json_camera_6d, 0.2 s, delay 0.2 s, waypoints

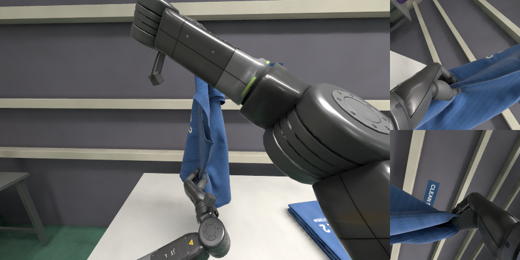R 24 -251 439, 79 -9 60, -53 -58 62, 0, tips 14 42 124, 22 50 126, 3 50 127, -12 47 122, -28 49 109. L 26 158 552, 38 -45 81, 92 11 -37, 0, tips 15 -39 125, 22 -53 126, 2 -52 126, -12 -47 122, -27 -48 109. Base. Head 3 17. Camera 723, 0 -96 -30
{"right": {"position": [0.024, -0.251, 0.439], "rotation": [-0.296, 0.811, 0.504, -0.533, -0.578, 0.618], "gripper": 0.000, "thumb": [0.014, 0.042, 0.124], "index": [0.022, 0.050, 0.126], "middle": [0.003, 0.050, 0.127], "ring": [-0.012, 0.047, 0.122], "little": [-0.028, 0.049, 0.109]}, "left": {"position": [0.026, 0.158, 0.552], "rotation": [-0.075, -0.885, -0.460, 0.923, 0.114, -0.369], "gripper": 0.000, "thumb": [0.015, -0.039, 0.125], "index": [0.022, -0.053, 0.126], "middle": [0.002, -0.052, 0.126], "ring": [-0.012, -0.047, 0.122], "little": [-0.027, -0.048, 0.109]}, "base": [0.000, 0.000, 0.000], "head": [0.052, 0.298]}

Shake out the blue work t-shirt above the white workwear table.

{"right": {"position": [0.024, -0.251, 0.439], "rotation": [-0.296, 0.810, 0.506, -0.534, -0.579, 0.616], "gripper": 0.000, "thumb": [0.022, 0.083, 0.098], "index": [0.018, 0.025, 0.112], "middle": [0.005, 0.035, 0.118], "ring": [-0.012, 0.047, 0.122], "little": [-0.028, 0.049, 0.109]}, "left": {"position": [0.027, 0.159, 0.552], "rotation": [-0.075, -0.885, -0.460, 0.923, 0.114, -0.369], "gripper": 0.000, "thumb": [0.022, -0.083, 0.098], "index": [0.018, -0.025, 0.112], "middle": [0.005, -0.039, 0.119], "ring": [-0.012, -0.047, 0.122], "little": [-0.027, -0.048, 0.109]}, "base": [0.000, -0.001, 0.000], "head": [0.052, 0.298]}
